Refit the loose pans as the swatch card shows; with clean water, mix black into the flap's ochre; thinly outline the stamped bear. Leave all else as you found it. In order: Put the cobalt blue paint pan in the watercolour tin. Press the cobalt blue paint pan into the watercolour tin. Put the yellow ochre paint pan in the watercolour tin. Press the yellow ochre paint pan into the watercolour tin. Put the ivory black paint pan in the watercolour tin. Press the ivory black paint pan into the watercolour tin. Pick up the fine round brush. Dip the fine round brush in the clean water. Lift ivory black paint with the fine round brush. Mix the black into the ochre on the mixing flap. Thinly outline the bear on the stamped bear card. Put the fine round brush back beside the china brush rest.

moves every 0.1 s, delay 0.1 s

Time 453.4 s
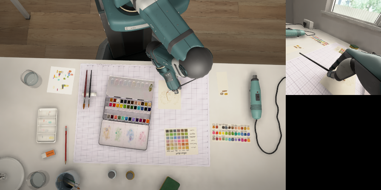C579 R543809323542591494518485403000t515535625i516553626m506544573e539692315

R502500504
R502500504500499500500
R502500502
R502500500500499500500
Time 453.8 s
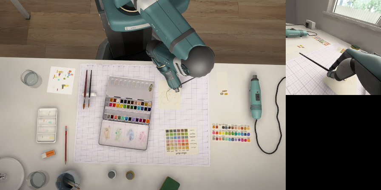C579 R544809325542591495520485403000t515535625i516553626m506544573e541692316

R503500500
R504500501500499500500
R505499501500498500500
R505499501
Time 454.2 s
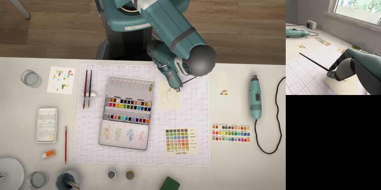C579 R545809325542591496522485403000t515535625i516553626m506544573e542692317

R505500501500499500500
R504500500500499500500
R504500500500499500500
R504500500500499500500
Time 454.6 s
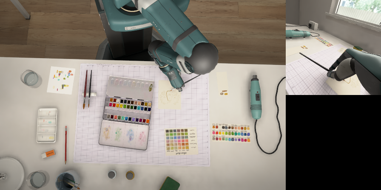C579 R547809326542591496524485404000t515535625i516553626m506544573e543691318

R504500501500499500500
R503500501500499500500
R502500499
R502500497
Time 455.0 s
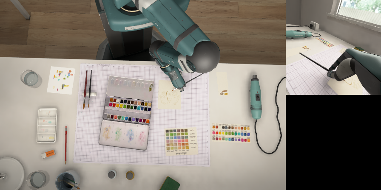C579 R548809326542591497525485404000t515535625i516553626m506544573e544691319

R502500496
R502500496
R502499495
R501499494500501500500
